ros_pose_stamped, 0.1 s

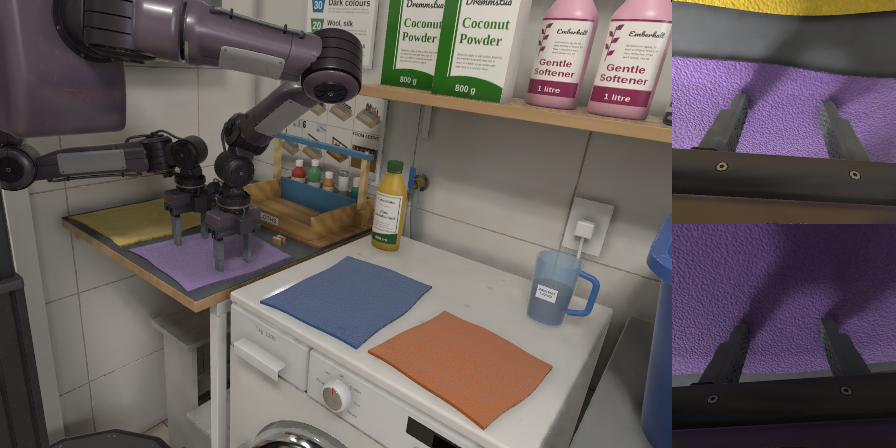R 319 -165 867, 0 0 -100, 100 -6 0, 62. L 329 5 867, 0 0 -100, 100 -6 0, 62. Base. Camera -294 -907 1321, 74 57 -35, 63 -77 8
right_pose: {position: {x: 0.3187, y: -0.1650, z: 0.8666}, orientation: {x: 0.729, y: 0.684, z: 0.001, w: 0.000}}
right_gripper: {position: 0.0620}
left_pose: {position: {x: 0.3294, y: 0.0052, z: 0.8667}, orientation: {x: -0.729, y: -0.685, z: -0.002, w: 0.001}}
left_gripper: {position: 0.0620}
base: {forward: 0.0000, left: 0.0000, turn_left: 0.000}

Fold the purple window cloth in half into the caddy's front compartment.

right_pose: {position: {x: 0.3190, y: -0.1650, z: 0.8650}, orientation: {x: 0.729, y: 0.684, z: 0.001, w: 0.000}}
left_pose: {position: {x: 0.3296, y: 0.0053, z: 0.8643}, orientation: {x: -0.728, y: -0.685, z: -0.002, w: 0.001}}
base: {forward: 0.0001, left: 0.0001, turn_left: 0.000}
